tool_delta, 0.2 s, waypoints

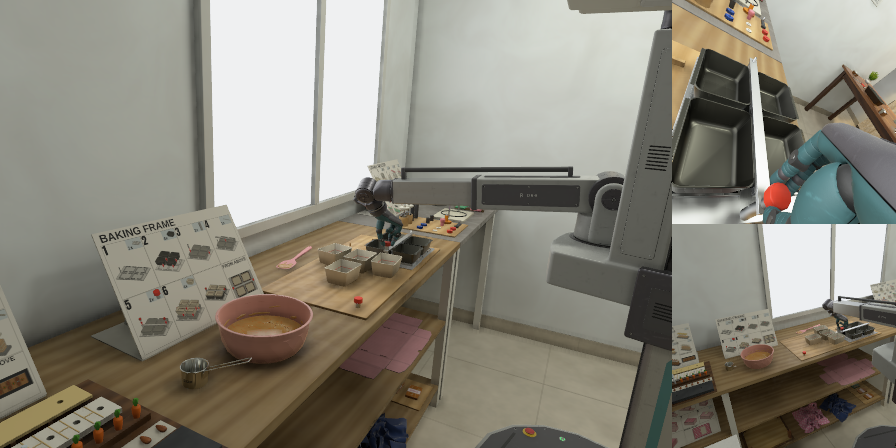R 208 478 1604, 0 100 0, 88 0 48, 17, tips 15 31 122, 24 63 123, 6 63 123, -8 28 64, -17 31 56. Base. Camera 570, 1 25 97, 100 -4 0

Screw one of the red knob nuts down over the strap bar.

R500500500501499466501t500499500i500501500m500501500r500500500l501500501 B500500500
